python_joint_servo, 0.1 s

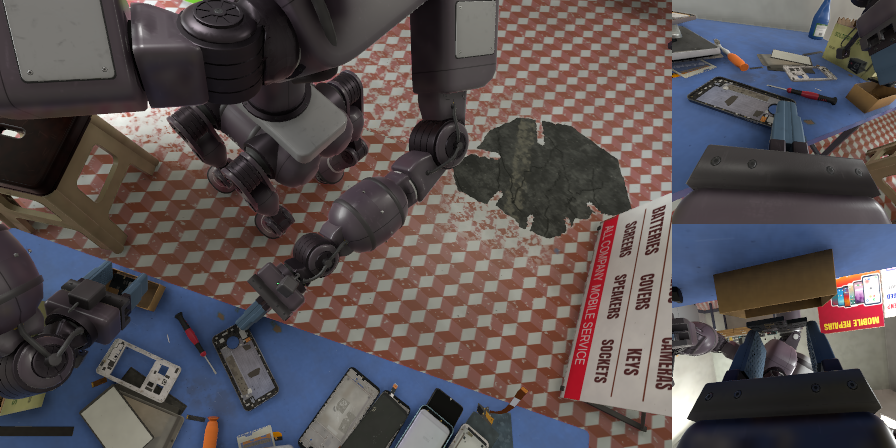R joints -45 63 52 109 -54 100 -136, 257 -559 70, -33 72 -61, -91 -42 -1, 52. L joints 94 -8 -77 69 0 -7 -132, 447 -469 25, -4 -100 -8, -100 4 0, 0. Torso joints 65. Camera 540 -448 726, -14 31 -94, 73 68 11
right.servo_j([-0.779, 1.108, 0.903, 1.895, -0.936, 1.750, -2.377])
right.gripper.move(0.052)
left.servo_j([1.640, -0.146, -1.337, 1.213, 0.001, -0.116, -2.300])
left.gripper.move(0.000)
torso.move(0.065)

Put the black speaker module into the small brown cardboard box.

right.servo_j([-0.776, 1.115, 0.874, 1.888, -0.943, 1.729, -2.393])
right.gripper.move(0.050)
left.servo_j([1.643, -0.146, -1.343, 1.210, 0.005, -0.120, -2.297])
